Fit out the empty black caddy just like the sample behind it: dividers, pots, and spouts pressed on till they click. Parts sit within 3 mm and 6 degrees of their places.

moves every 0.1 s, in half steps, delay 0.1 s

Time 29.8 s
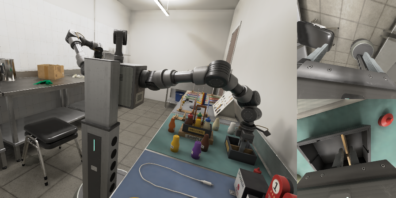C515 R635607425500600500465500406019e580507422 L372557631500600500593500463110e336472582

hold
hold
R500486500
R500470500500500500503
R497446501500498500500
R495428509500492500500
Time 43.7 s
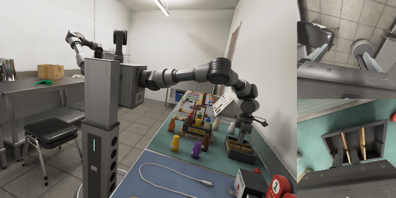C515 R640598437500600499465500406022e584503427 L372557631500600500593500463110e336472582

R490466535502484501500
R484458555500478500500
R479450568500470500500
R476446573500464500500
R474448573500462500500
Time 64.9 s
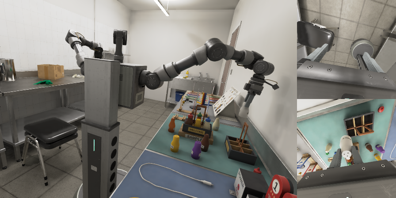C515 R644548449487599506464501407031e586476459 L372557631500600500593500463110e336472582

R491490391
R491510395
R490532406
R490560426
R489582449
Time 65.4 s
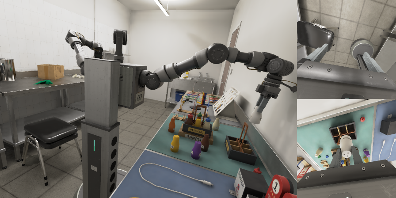C515 R641547422487599506464501407031e587482452 L372557631500600500593500463110e336472582

R491600475e495534447
R492604493
R494600503
R495584509
R498558508
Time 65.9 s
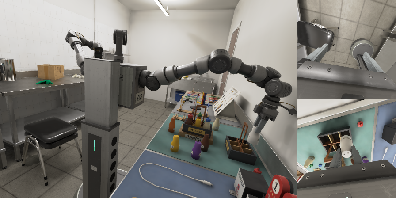C515 R639572415487599505464500407031e587493438 L372557631500600500593500463110e336472582

R500536504
R499516502
hold
hold
hold
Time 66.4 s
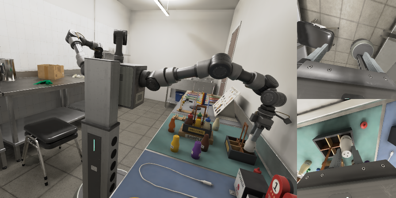C515 R639581416487599505464500407031e587497435 L372557631500600500593500463110e336472582

hold
R500508500
R498518499498500499500
R498530499
R498538499
R500542500
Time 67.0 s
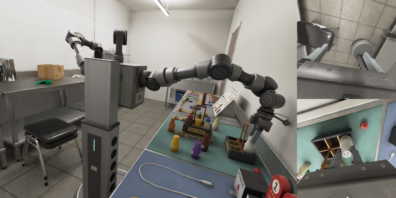C515 R638585416488599504464500407031e586499434 L372557631500600500593500463110e336472582

R500542500
R500532500
R499522502
R500510500
hold
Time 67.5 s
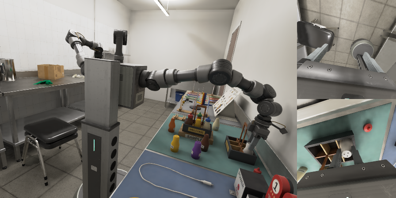C515 R638594416487599505464500407031e587505432 L372557631500600500593500463110e336472582

hold
hold
R500500500500500500513
hold
hold
hold
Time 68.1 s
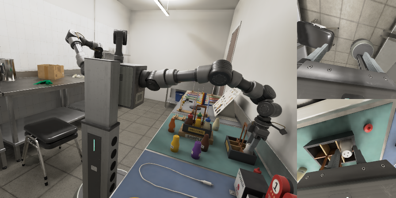C515 R638595416487599504464500407044e588505432 L372557631500600500593500463110e336472582

hold
hold
R498488499
R498474499
R500454500
R499434502
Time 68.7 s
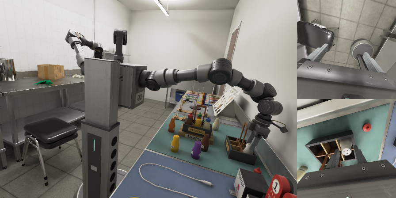C515 R638591415488599504464500407044e587503432 L372557631500600500593500463110e336472582

R501414503
R502402505
R500402516
R495412529e486438534
R481428547
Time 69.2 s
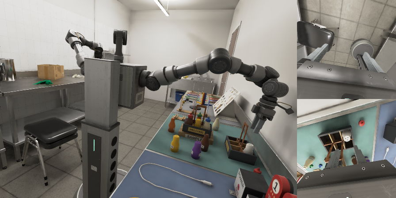C515 R639568418488599504464500407044e586491438 L372557631500600500593500463110e336472582

R466442563
R453454574
R446464578e443448476
R444472581e444452481
R443478585e450462482
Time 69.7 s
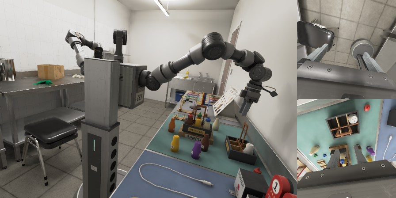C515 R628555436488599504464499407044e574475437 L372557631500600500593500463110e336471582

R449482577
R457486563
R469494545
R480498528
R492500514
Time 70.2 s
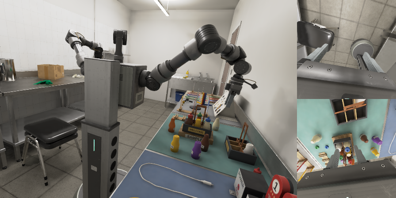C515 R617551452488599504464499407044e565469433 L372557631500600500593500463110e336471582

hold
hold
hold
B499500500
B492500501
B480500502
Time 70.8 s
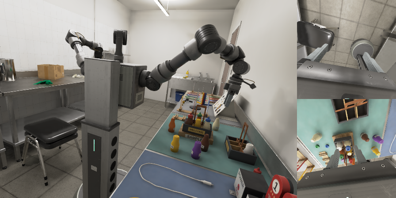C515 R616551453488599504464500407044e565469433 L372557631500600500593500463110e336471582

B465500504
B452500505
B444500506
B440500507
B440499507
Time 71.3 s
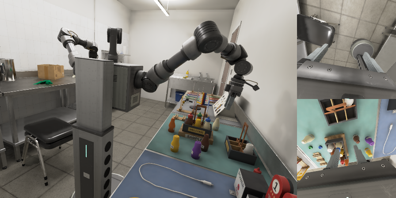C515 R610551437487599504465500406044e558469416 L363557612500600500593500464110e328471562

B445499506
B452500504
B464500502
B478500502
hold
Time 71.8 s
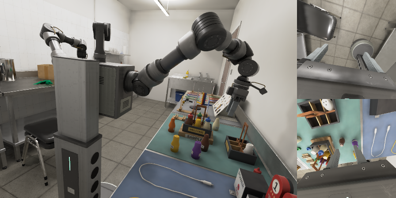C515 R600551414488599504467500406044e549469392 L351556584500600500594500466110e317472535

hold
hold
hold
hold
hold
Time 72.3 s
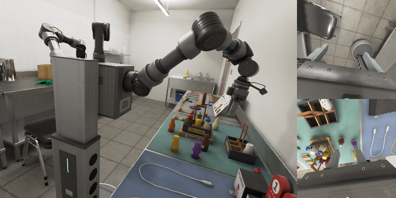C515 R600551414487599504468499405044e549469391 L350557584500600499594500466110e316471533

hold
hold
hold
hold
R496498503500496500503
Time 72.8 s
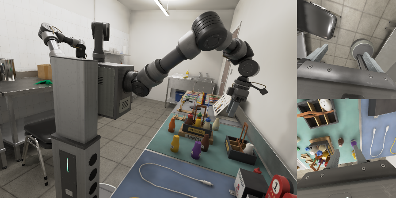C515 R600551413487599504467500405044e549469391 L350557583500600500594500466110e316471533

R494498511500490500500
R490502522500482500500
R486506529500474500500
R484512530500466500500
R482516529500462500500
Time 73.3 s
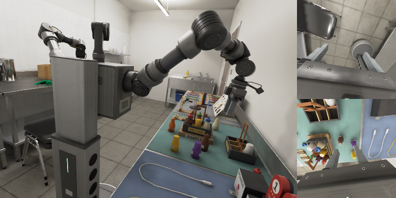C515 R598552417487599502479500402047e549468392 L350557583500600500594500466110e316471533

R484522525502460501500
R489524521502460501500
R490526518500462500500
R490528515500460500500
R489528512500462500500
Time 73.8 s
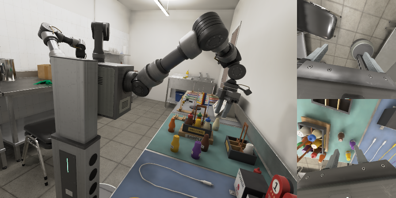C515 R595557423487599498515500401047e551469394 L350557583500600500594500466110e316471533

R490528510500460500500
R492528511500460500500
R492528511500462500500
R492528511500462500500
R490530510500462500500
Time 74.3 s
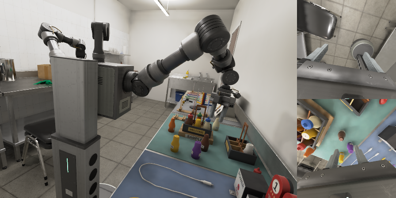C515 R592565426488599493549500413047e554471395 L350557583500600500594500466110e316471533

R492530511500460500500e512504511
R492530511500460500500e511504513
R493532510500460500500e513508509
R493534510502462501500e515512506
R493536508500462500500
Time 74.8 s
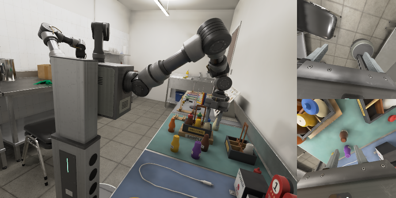C515 R590573429491599489577500436047e557472398 L350557583500600500594500466110e316472533

R494538506500464500500
R497536505500468500500
R498530504500476500500
R499526502500484500500
R497522501
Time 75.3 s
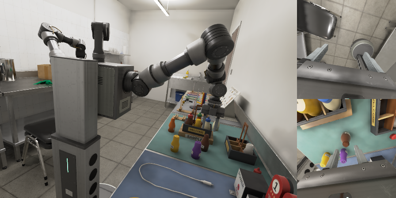C515 R589582431495599487592500462047e562476400 L350557583500600500594500466110e316471533

R500514500
hold
hold
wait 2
R499506497
R499516497
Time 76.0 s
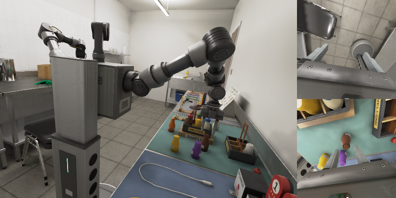C515 R589585431495599487593500464047e563478400 L350557583500600500594500466110e316471533

R499530497
R501538498
R500532500
R500524500
R500510500
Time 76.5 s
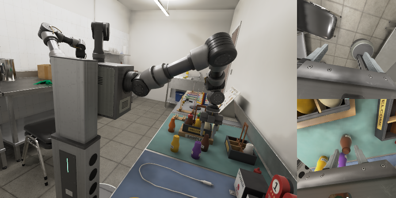C515 R589593431495599487593500464047e567483400 L350557583500600500594500466110e316471533

hold
hold
R500500500500500500474
hold
hold
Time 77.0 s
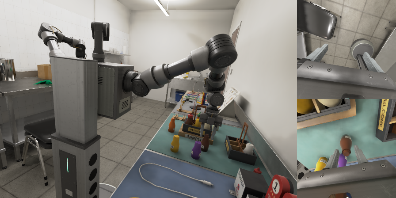C515 R589594431495599487593500464047e567484400 L350557583500600500594500466110e316471533

hold
hold
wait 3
R500490500500498500500
R502478501500494500500
R510464503500484500500
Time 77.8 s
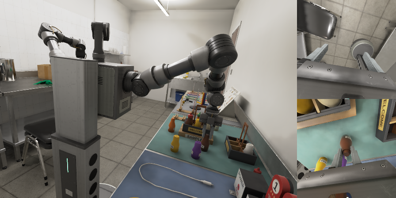C515 R589593431495599487594500465025e567483400 L350557583500600500594500466110e316471533

R519456506500474500500
R531456510500466500500
R541462513500462500500
R545468513500462500500
R545474513500462500500
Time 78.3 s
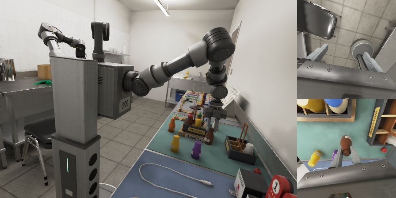C515 R595583432498599486599500488025e565478403 L350557583500600500594500466110e316471533

R543476512501460498500
R541478513501460498500
R541478513501460498500
R540480515498460499500
R540482515498460499500
